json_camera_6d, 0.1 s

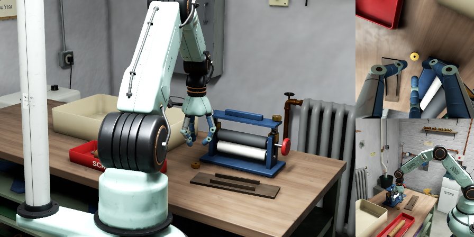R 58 69 1578, 0 96 30, 70 -21 68, 37, tips 0 -27 147, 23 13 146, -23 14 147. Base. Camera 638, 0 -95 -30
{"arm": {"position": [0.058, 0.069, 1.578], "rotation": [-0.712, -0.211, 0.670, 0.702, -0.207, 0.681], "gripper": 0.037, "thumb": [0.000, -0.027, 0.147], "index": [0.023, 0.013, 0.146], "middle": [-0.023, 0.014, 0.147]}, "base": [0.000, 0.000, 0.000]}

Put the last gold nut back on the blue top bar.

{"arm": {"position": [0.058, 0.101, 1.587], "rotation": [-0.833, -0.172, 0.526, 0.554, -0.250, 0.794], "gripper": 0.037, "thumb": [0.000, -0.027, 0.147], "index": [0.023, 0.013, 0.146], "middle": [-0.024, 0.014, 0.147]}, "base": [0.000, 0.000, 0.000]}
